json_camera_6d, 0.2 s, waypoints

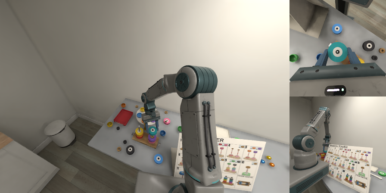R 52 221 709, 14 96 24, -95 20 -23, 56. Base. Camera 780, 0 -76 -65
{"arm": {"position": [0.052, 0.221, 0.709], "rotation": [0.271, 0.197, -0.942, -0.953, 0.195, -0.233], "gripper": 0.056}, "base": [0.000, 0.000, 0.000]}

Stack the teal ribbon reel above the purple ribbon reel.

{"arm": {"position": [0.052, 0.223, 0.711], "rotation": [0.271, 0.198, -0.942, -0.953, 0.195, -0.233], "gripper": 0.046}, "base": [0.000, 0.000, 0.000]}
